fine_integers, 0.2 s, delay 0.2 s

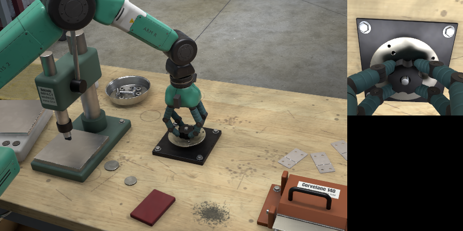R 435 -447 52, 0 0 -100, -11 -99 0, 22, tips 18 -18 145, 18 19 145, -18 19 145, -18 -20 145. Camera -597 -738 818, 79 25 -55, 24 -97 -9
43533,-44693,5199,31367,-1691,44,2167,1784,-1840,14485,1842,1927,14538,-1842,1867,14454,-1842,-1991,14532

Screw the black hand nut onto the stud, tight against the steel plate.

43460,-44751,5484,31355,-1921,35,4901,1793,-3456,14576,1842,3482,14574,-1842,3307,14551,-1842,-3470,14550
